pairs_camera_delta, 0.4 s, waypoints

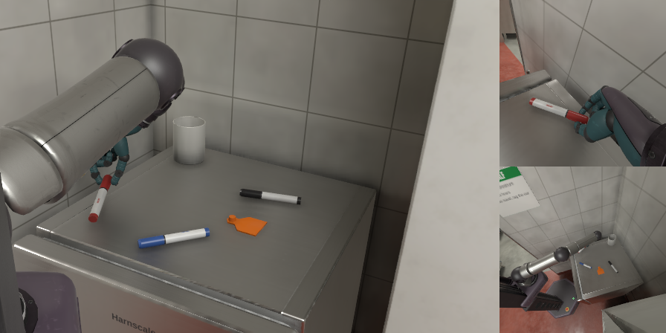R -298 26 1085, -6 98 17, -100 -6 -1, 6, tips 15 32 124, 15 62 125, 7 44 70, -10 40 62, -21 39 56. Camera 543, 6 -91 -42

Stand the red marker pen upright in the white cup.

position x=+41 y=-110 z=+23 rotation rx=+25.5 ry=+7.2 rz=+1.0 grip=-6 thumb thumb_x=+1 thumb_y=+10 thumb_z=-3 index index_x=+2 index_y=-11 index_z=-3 middle middle_x=+0 middle_y=+0 middle_z=-4 ring ring_x=+0 ring_y=+0 ring_z=-4 little little_x=+0 little_y=+1 little_z=-3
